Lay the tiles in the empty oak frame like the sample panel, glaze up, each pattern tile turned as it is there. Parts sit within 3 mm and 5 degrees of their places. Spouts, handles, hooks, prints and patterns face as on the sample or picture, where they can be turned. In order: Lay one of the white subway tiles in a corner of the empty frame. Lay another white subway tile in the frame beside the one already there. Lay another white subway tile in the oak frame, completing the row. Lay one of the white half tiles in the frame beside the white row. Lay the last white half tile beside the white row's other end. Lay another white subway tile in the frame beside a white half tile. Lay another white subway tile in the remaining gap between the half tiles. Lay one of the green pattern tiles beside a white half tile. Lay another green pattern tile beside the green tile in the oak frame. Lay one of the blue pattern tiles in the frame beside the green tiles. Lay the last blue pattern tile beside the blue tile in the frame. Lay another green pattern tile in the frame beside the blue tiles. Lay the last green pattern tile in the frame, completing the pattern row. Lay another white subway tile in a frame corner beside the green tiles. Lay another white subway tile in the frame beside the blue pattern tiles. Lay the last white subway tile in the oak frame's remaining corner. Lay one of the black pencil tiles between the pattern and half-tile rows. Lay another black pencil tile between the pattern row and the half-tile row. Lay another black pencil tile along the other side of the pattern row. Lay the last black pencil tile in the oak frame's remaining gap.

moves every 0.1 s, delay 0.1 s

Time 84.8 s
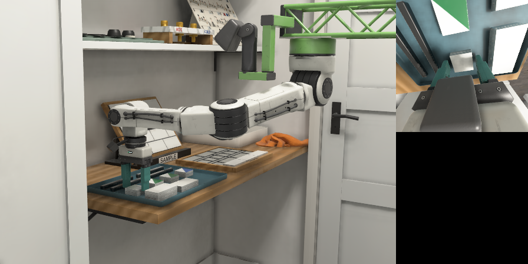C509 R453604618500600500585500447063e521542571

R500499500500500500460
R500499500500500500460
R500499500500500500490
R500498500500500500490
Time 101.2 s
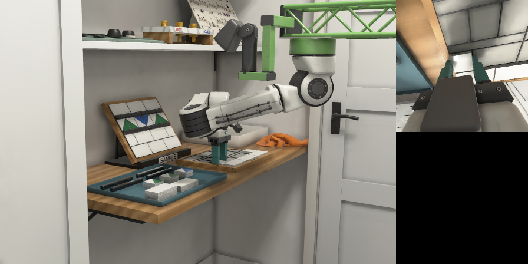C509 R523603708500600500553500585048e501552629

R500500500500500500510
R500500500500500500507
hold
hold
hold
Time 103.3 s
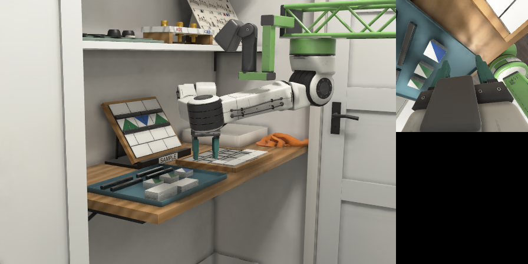C509 R508593674500600500596500527063e506542593

R486499466500520500500
R486499467499520500500
R485500467500520500500e518491472
R485500466500521500500
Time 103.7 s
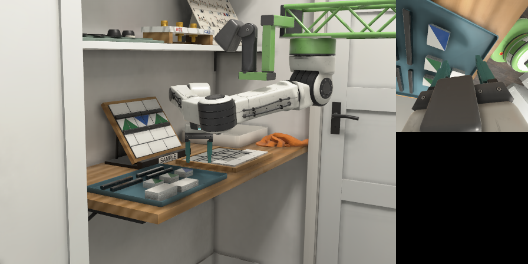C509 R501592658500600500600500494063e516539577

R485500466500521500500
R485501467500520500500
R485502466500520500500
R486503467500520501500
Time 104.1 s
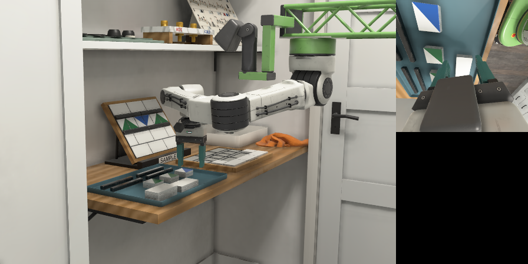C509 R495593644500600500594500466063e524538567

R487506469500519501500
R490509477499515500500
R495511488499508500500
R498508497e502501498
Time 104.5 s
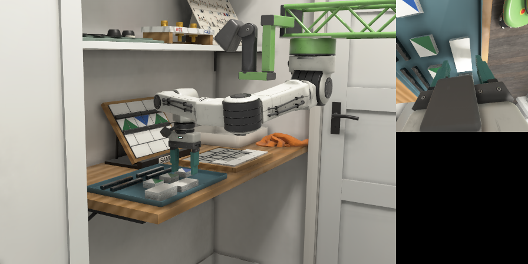C509 R491596635500600500585500448063e529538562

R500504499e501500499
R500500499500500500500e500498500
hold
hold
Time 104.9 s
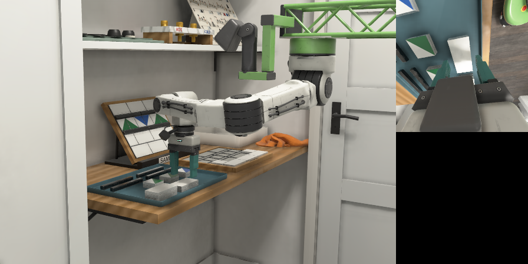C509 R490597634500600500585500447063e530538562

R500506501
R500511501
R500513500
R500511500
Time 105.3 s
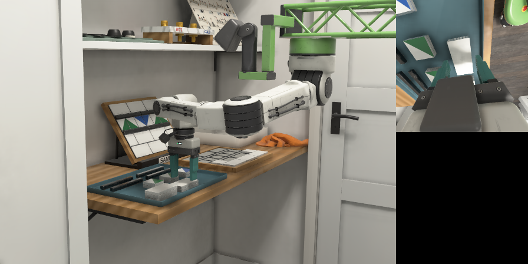C509 R490600634500600500585500447063e530539562

R501509500
R500506500
hold
hold
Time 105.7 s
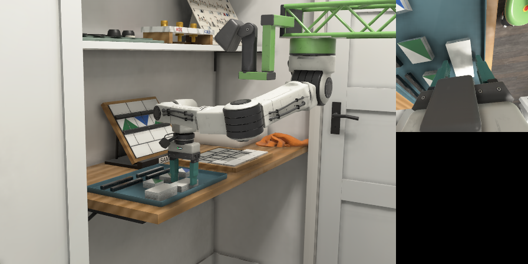C509 R490604634500600500585500447063e530542562

R500500500500500500460
R500500500500500500460
R501500500500500500460
hold
R500499500500500500460
R500499500500500500490
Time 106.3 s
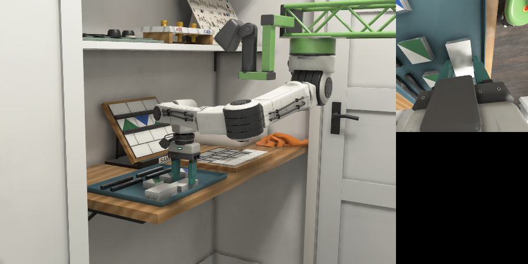C509 R490604634500600500585500447048e530542562

R500498500500500500490
R500493500500500500490
R501487501
R505479510
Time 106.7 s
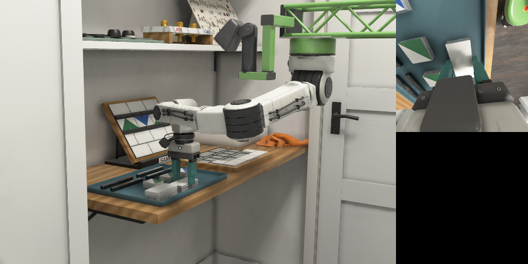C509 R490603634500600500585500447048e530541562

R511474522500500501500
R517478536
R521486544500500501500
R523494549
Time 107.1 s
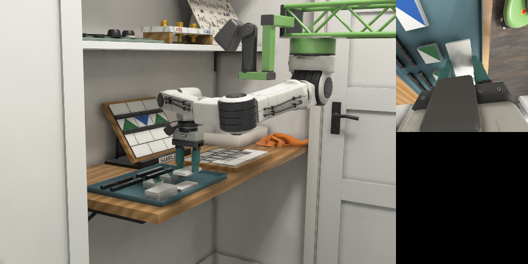C509 R495593645499600500585501447048e522538569

R524497550500500501500
R524499550
R524500550501500501500
R524500550501500501500
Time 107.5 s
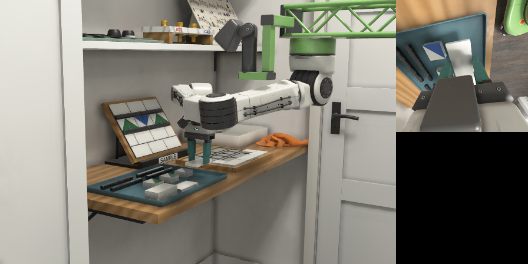C509 R504592663498600499585502447048e513539581

R524499550
R524499550500500501500
R524500550e481500557
R524500550501500502500e485498557
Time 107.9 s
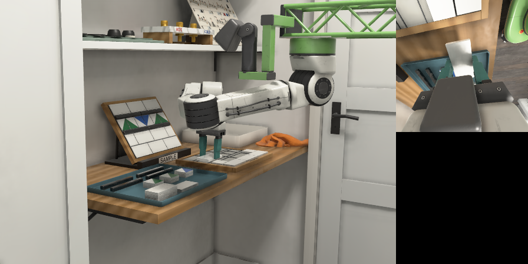C509 R514592683496600500585503447048e503541602

R524499549
R524499549
R524500550500500501500
R524499550
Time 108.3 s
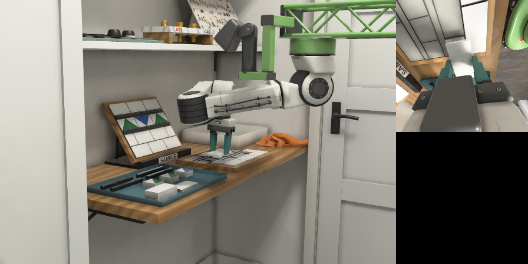C509 R525593707494600500585505447048e498541633

R524499550500500501500e505496559
R524500549501500501500e508494555
R524500549501501502500
R523501548
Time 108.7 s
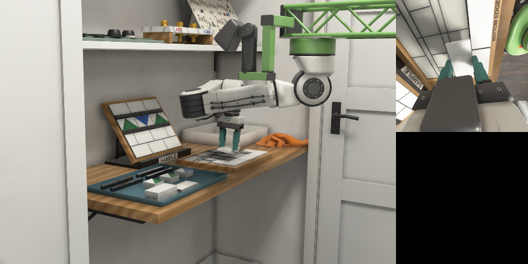C509 R534593725493600500585506447048e500540652

R522503546501500501500
R518506538
R514509529501500501500
R508511516
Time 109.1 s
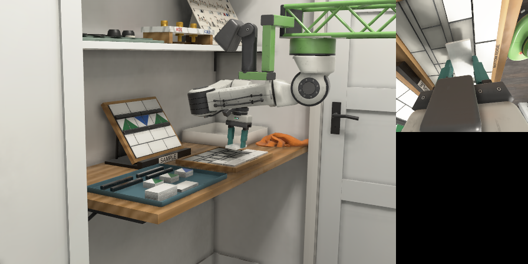C509 R544595745492600501584507447048e508541674

R503510506
R500505501
R500501500
hold
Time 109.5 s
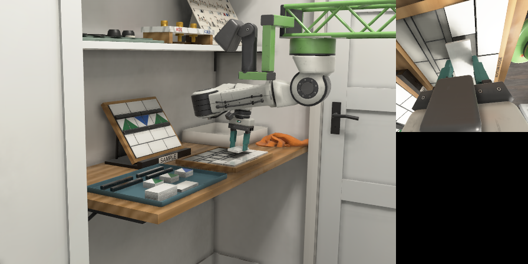C509 R545598748491600501584508447048e509543675

hold
hold
R500505500
R500510500e501502501
R500510500
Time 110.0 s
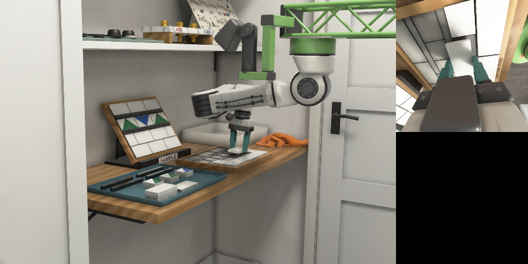C509 R545599748491600501584508447048e509543675

R500506500
R501503501
R502501503
R502501502501500499500
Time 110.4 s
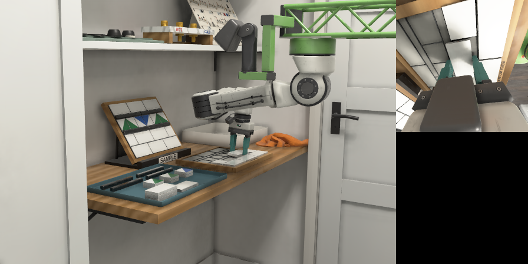C509 R545602748491600501584508447048e510544676

R501501501502500499500
R501502500503500498500
hold
R500501500
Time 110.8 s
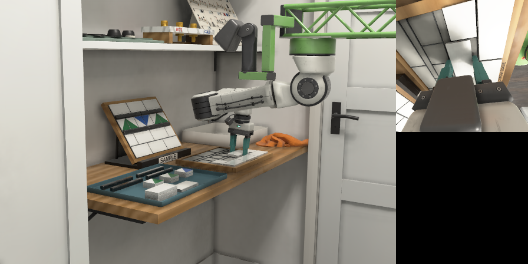C509 R545603748493600504584508447048e509545674

R500500500501500500500
hold
hold
R501500500500500500510
R501500500500500500506
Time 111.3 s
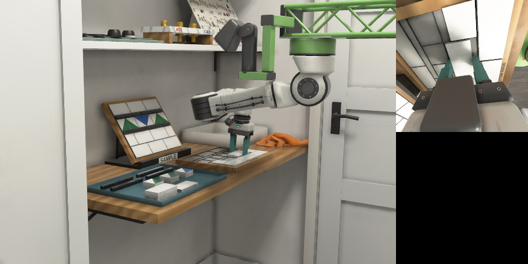C509 R545603748493600504584508447048e509545674

hold
hold
hold
R500500500
R499500500499500499500
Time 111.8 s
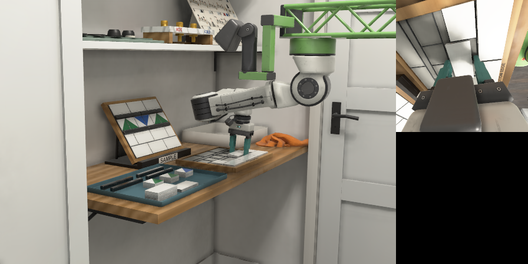C509 R545603748493600504584508447054e509546674

R499498500497500495500
R500496499494500491500
R501496498493500489500
R503497498494500490500
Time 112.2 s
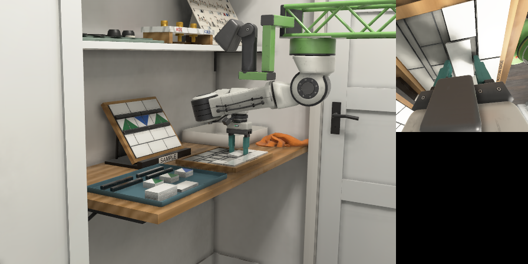C509 R545602748501600499585498447054e509546674

R504498497496500493500
R506500497
R506501497499500499500
R505501497
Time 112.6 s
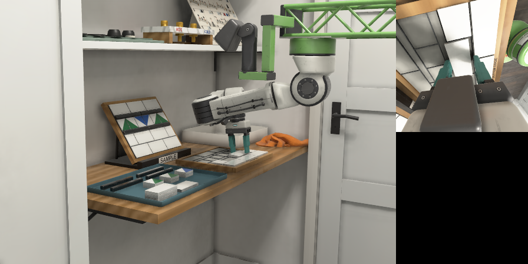C509 R547602747510599494584488447054e510548674

R503500497
R502500498
R500500500501500501500
R498499501501500502500
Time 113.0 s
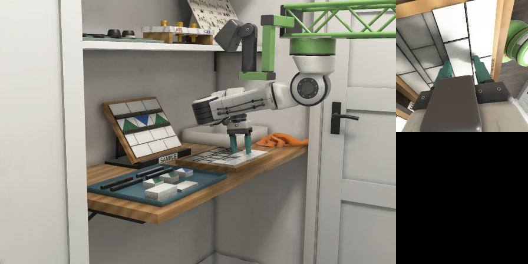C509 R548602746510599493584488447054e510549674

R498495501502500504500
R499492501503500505500
R500493501
hold
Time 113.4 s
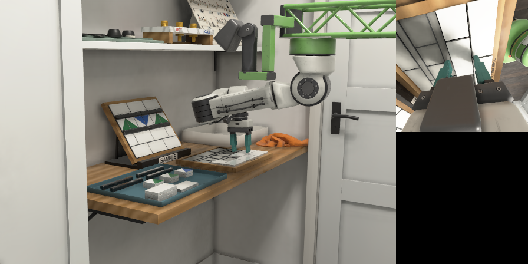C509 R548600747504600497584495447054e510547674

hold
hold
R500494500e498493500
R499488497500500500509
R493484486
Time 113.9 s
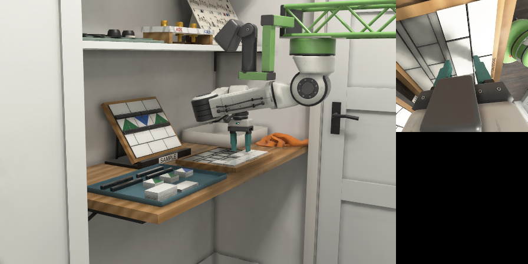C509 R548599747504600497584495447054e510546674

R486484472
R480488461501500501500
R477494454e482498451
R476498451
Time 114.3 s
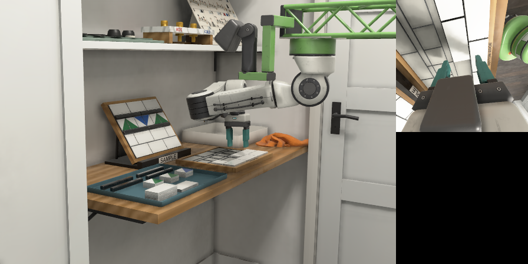C509 R541593734503600498584496447063e503544659

R475499451
R476500451
R475500451
R475500451500500501500e498498444
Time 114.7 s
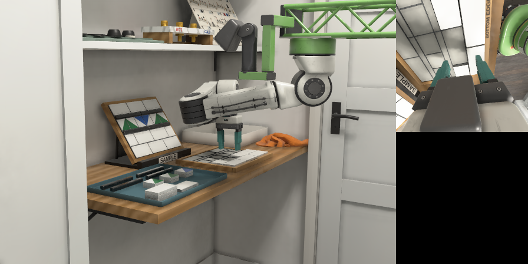C509 R532593717503600498584496447063e499545642

R475500451e501496442
R476499451e505497442
R476499451e509499443
R476499451e513499444
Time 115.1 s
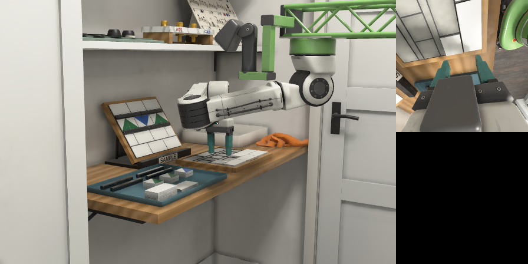C509 R522593696502600499585498447063e500544618

R475500451500500501500e517499445
R475500451e520497445
R476500451e522495450
R476499451
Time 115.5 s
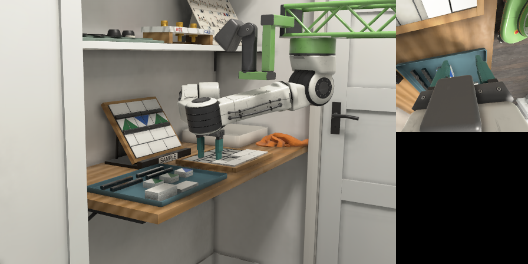C509 R510593673501600499585498447063e509543589

R476499451
R475500451500499501500
R475501452
R476503453500500501500e528496467
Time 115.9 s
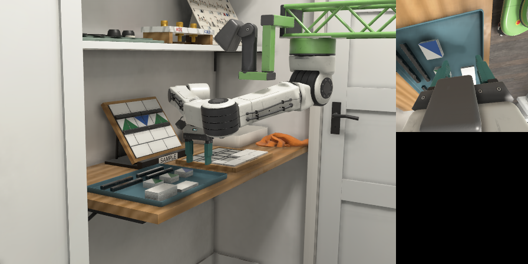C509 R501593655501600499585499447063e517542575

R478506456e526496472
R482511464
R487515474
R493514486
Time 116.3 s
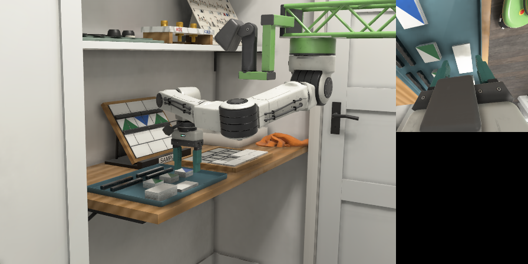C509 R492595638500600500585500447063e528542564

R498511495
R500506500
hold
hold
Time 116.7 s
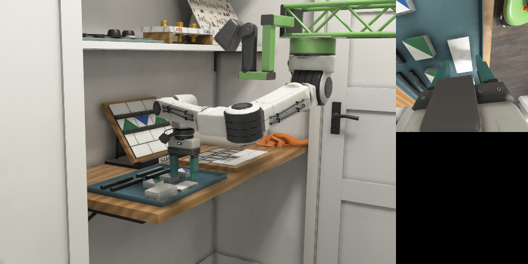C509 R490600634500600499585499447063e531544562

R500505500
R500511500
R500513500
R500512500
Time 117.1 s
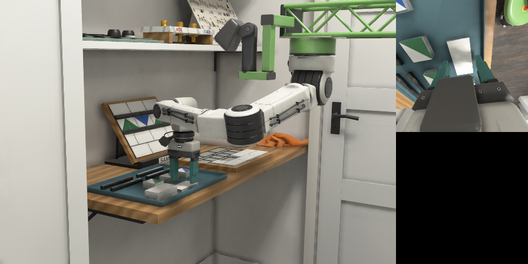C509 R490604634500600499585500447063e531546563

R501509500
R500505500
R500502500
hold
